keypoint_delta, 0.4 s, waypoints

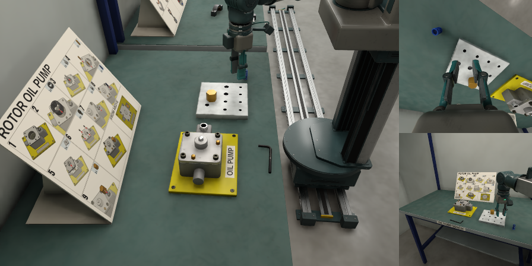R 100 536 875, 0 100 -1, 38 -1 -93, 30. Base. Camera 1477, -2 67 74, 100 3 0

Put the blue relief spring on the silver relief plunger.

R536516578500500500500500500 B500501500
